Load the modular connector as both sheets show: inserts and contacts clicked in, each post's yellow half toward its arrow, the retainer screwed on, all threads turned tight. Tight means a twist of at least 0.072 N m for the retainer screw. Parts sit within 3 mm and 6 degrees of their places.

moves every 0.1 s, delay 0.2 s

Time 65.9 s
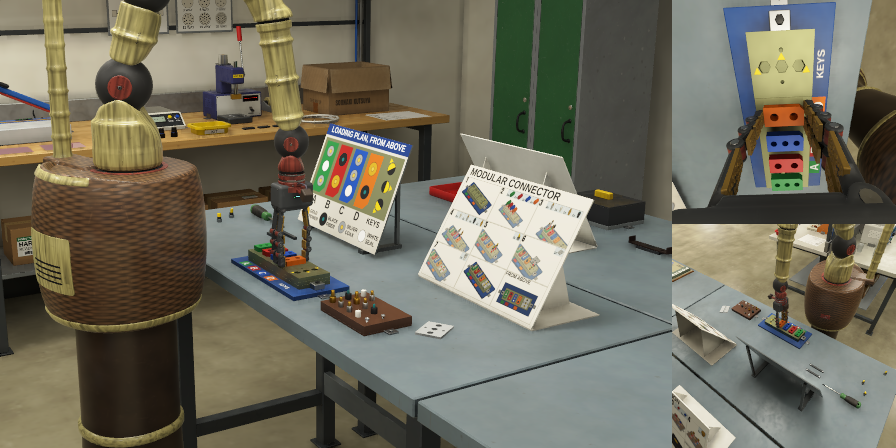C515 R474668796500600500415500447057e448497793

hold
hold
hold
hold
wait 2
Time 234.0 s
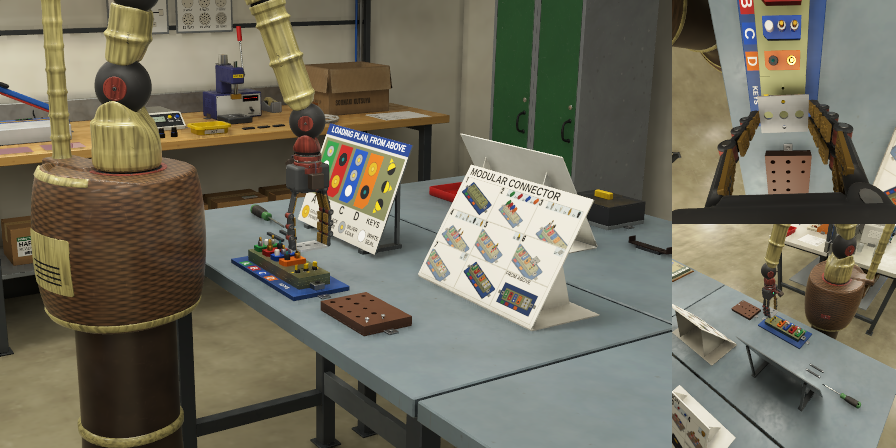C515 R483655780500600499584500554071e440489783

R499507500
hold
hold
hold
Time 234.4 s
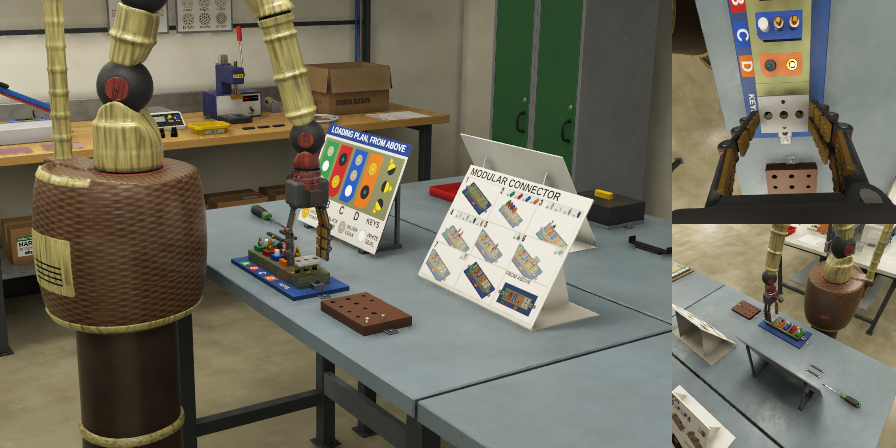C515 R483663781499600500585501552071e445495783

hold
R500500500
R499501500
R499502500
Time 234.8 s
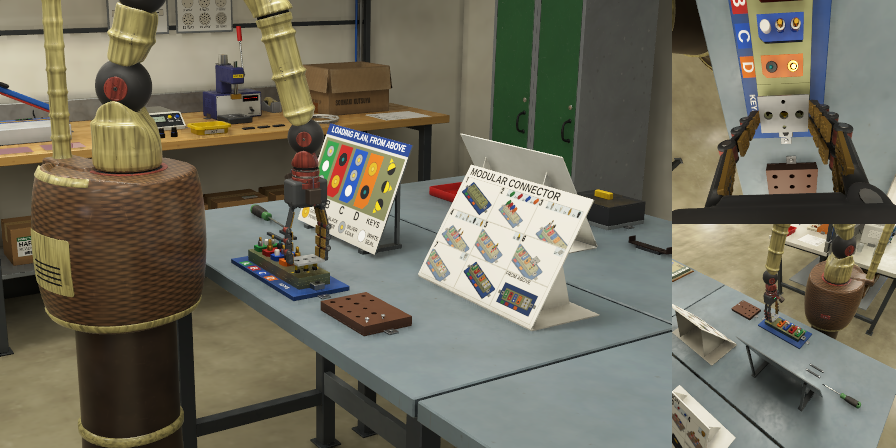C515 R483662781500600499585500552071e445495783

R498502500
R498503500
R498504500
R499504500
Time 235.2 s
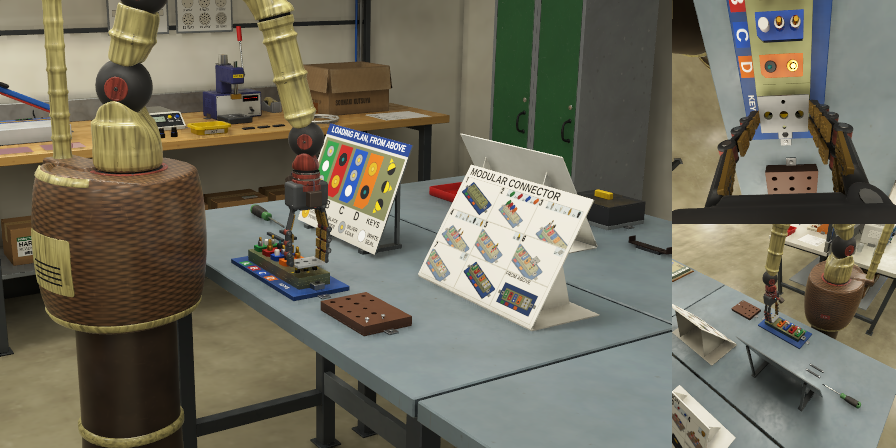C515 R483664781500600499585500552071e446496783

R499503500
R499503500
R498503500
R498503500
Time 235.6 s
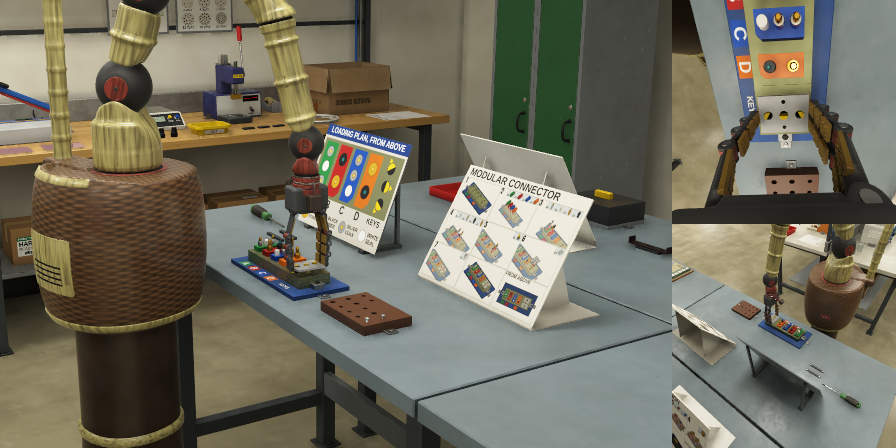C515 R483666781500600499585500552071e447498783

R499503500
R499504500
R499503500
R498503500500500500500
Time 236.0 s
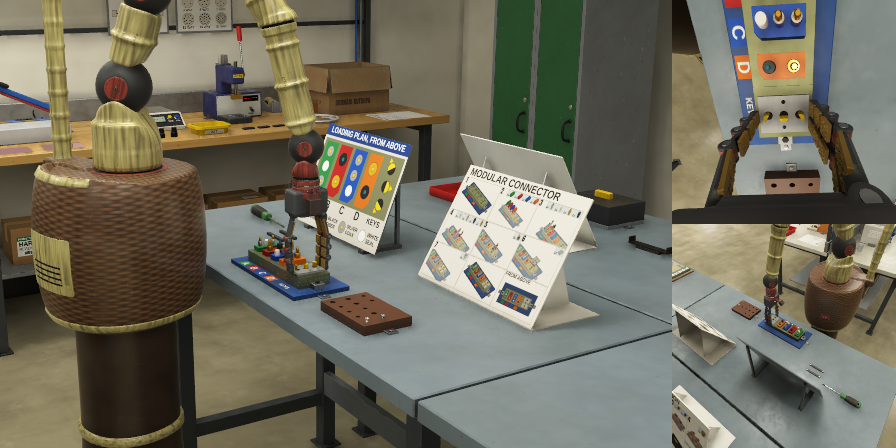C515 R483668781500600500585500552071e449500783

R498498500
hold
hold
hold
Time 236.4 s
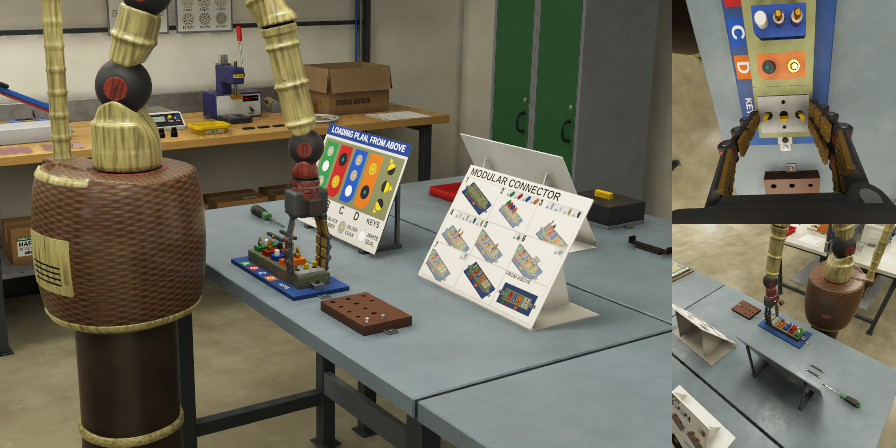C515 R483668781500600500585500553071e449500783

hold
hold
R499498500500500500510
R499499500500500500509
hold
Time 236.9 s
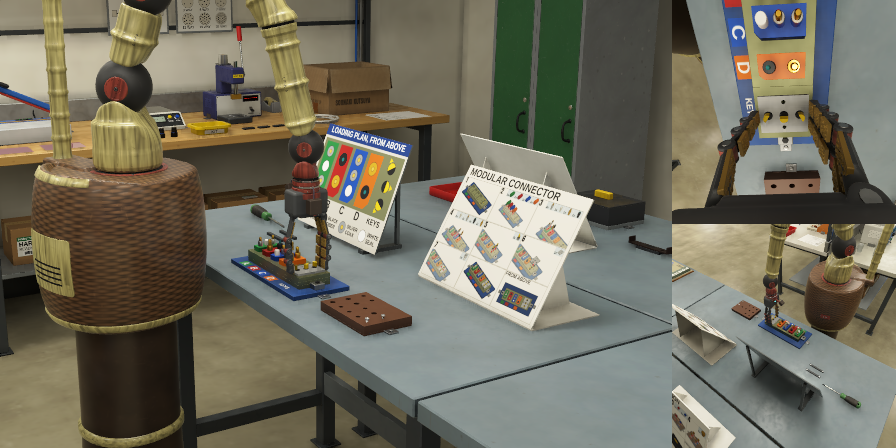C515 R483668781500600500585500553071e449500783

hold
hold
hold
hold
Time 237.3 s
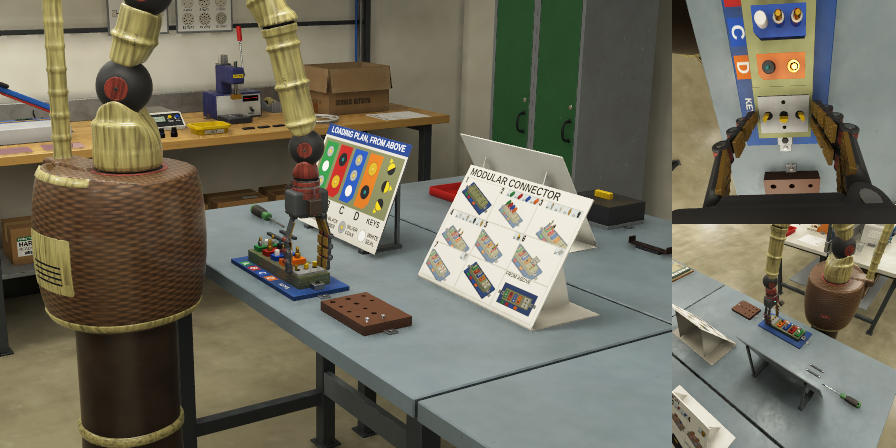C515 R483669781500600500585500553080e449500783

hold
R499496500
R499492500500500500460
R499485499500498499460
R500479497500495499460
R506474488500490500500
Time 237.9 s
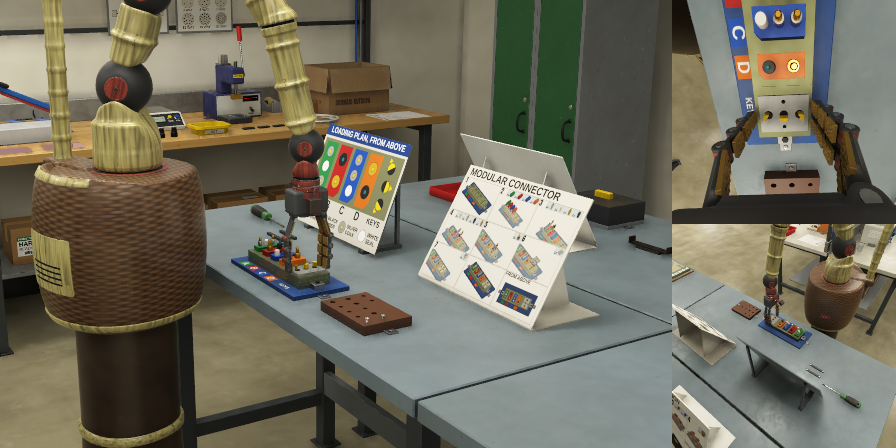C515 R483667781500600500585500553080e448499783

R513474476500485501500
R522485463500483501460
R527498455500482500460
R529505452500481500460
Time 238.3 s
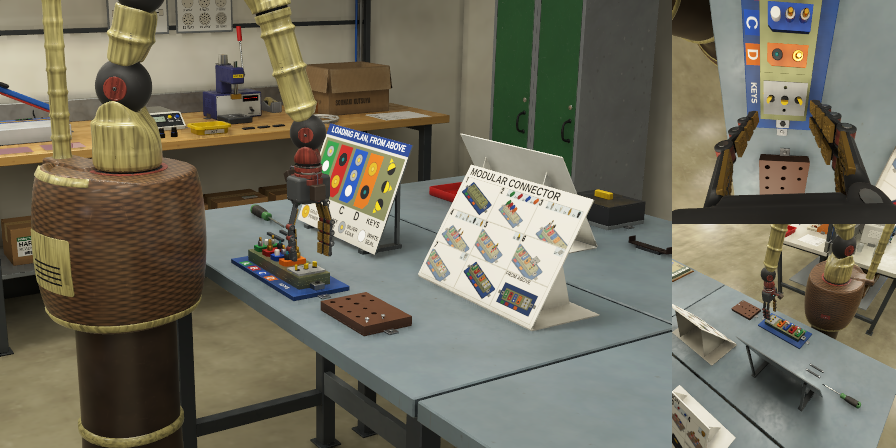C515 R486658776500600500577500564073e444493780

R529505452500481500462
R527504453499481500500
R527504453499480499500
R528504452499480499500
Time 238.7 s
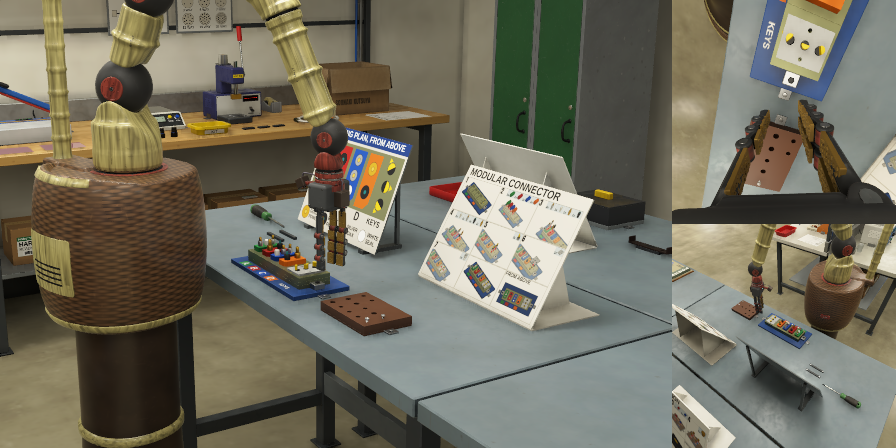C515 R498659757500600501558499582038e449498769

R528505452499481499500
R529505452499482499500
R528505453499483499500
R526504456499485500500
